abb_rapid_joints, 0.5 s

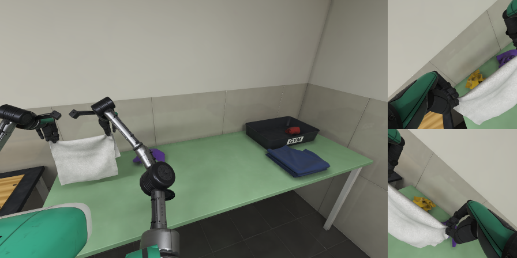R joints 120 16 -55 56 53 -88 27, 708 -105 380, 21 1 -98, 97 8 21, 0, tips 16 34 125, 22 49 125, 8 50 125, -13 47 122, -28 49 110. L joints 118 13 -49 56 47 -90 26, 708 107 382, 21 -1 -98, -98 6 -21, 0, tips 15 -35 124, 22 -50 125, 2 -48 126, -13 -46 121, -28 -49 110. Torso joints 144. Base. Camera -137 -229 774, 84 -30 -45, -34 -94 1
T_ROB_R: MoveAbsJ [120.0,15.6,-54.7,56.3,52.6,-88.0,27.0], vmax, fine, tool0;
T_ROB_R: g_MoveTo 0.0;
T_ROB_R: Set_thumb [15.7,34.5,124.7];
T_ROB_R: Set_index [21.6,49.2,125.3];
T_ROB_R: Set_middle [7.9,49.5,125.3];
T_ROB_R: Set_ring [-12.6,47.2,121.8];
T_ROB_R: Set_little [-28.0,48.8,109.6];
T_ROB_L: MoveAbsJ [118.2,13.4,-49.2,55.6,46.8,-90.5,26.1], vmax, fine, tool0;
T_ROB_L: g_MoveTo 0.0;
T_ROB_L: Set_thumb [14.9,-35.1,124.5];
T_ROB_L: Set_index [21.8,-49.7,125.5];
T_ROB_L: Set_middle [2.4,-47.6,125.8];
T_ROB_L: Set_ring [-12.6,-46.5,121.2];
T_ROB_L: Set_little [-27.7,-49.0,109.6];
Set_torso [143.6];
Set_base [0.0,0.0,0.0];

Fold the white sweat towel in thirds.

T_ROB_R: MoveAbsJ [119.9,15.9,-54.6,56.4,52.6,-88.0,26.9], vmax, fine, tool0;
T_ROB_R: Set_thumb [20.3,72.9,105.7];
T_ROB_R: Set_index [18.8,28.4,114.3];
T_ROB_R: Set_middle [5.4,39.8,120.0];
T_ROB_R: Set_ring [-12.6,46.8,121.1];
T_ROB_L: MoveAbsJ [118.3,13.2,-49.3,55.4,46.7,-90.5,26.1], vmax, fine, tool0;
T_ROB_L: Set_thumb [19.4,-73.0,105.5];
T_ROB_L: Set_index [18.1,-27.7,114.1];
T_ROB_L: Set_middle [4.7,-36.2,118.9];
T_ROB_L: Set_ring [-12.6,-46.4,121.2];
Set_base [11.4,-105.1,0.1];
